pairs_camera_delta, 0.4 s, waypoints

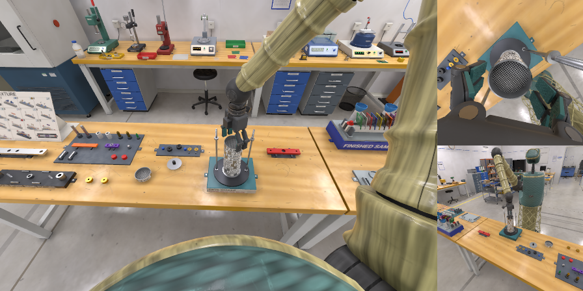R 65 -21 736, 0 69 72, 51 62 -60, 94. Base. Head -15 46. Camera 781, 0 -69 -72

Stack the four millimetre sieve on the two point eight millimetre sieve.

position x=-22 y=-41 z=-43 | base forward=+0 left=+0 turn_left=+0.0
